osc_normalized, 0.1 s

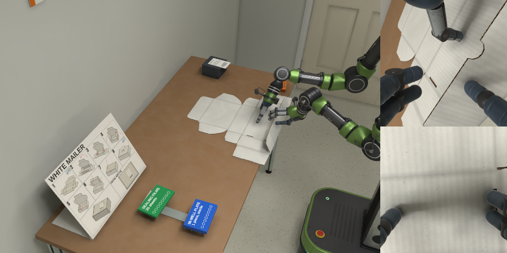R 591 -59 801, 27 -3 -96, 1 -100 3, 92, tips 0 -56 145, 12 54 147, -12 54 147. L 503 45 866, 80 1 -60, -55 -40 -73, 45, tips 0 31 145, 12 -30 147, -12 -31 146. Base. Camera 285 1591 2063, 30 -71 -63, -92 -39 0

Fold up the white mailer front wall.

[0.000, 0.000, 0.000, 0.000, 0.000, 0.000, -0.51, 0.000, 0.000, 0.000, 0.000, 0.000, 0.000, 0.000, 0.000, 0.000, 0.024, 0.003, -0.026, 0.000, 0.000, 0.000, 0.37, 0.000, 0.000, 0.000, 0.000, 0.000, 0.000, 0.000, 0.000, 0.000, 0.000, 0.000, 0.000]
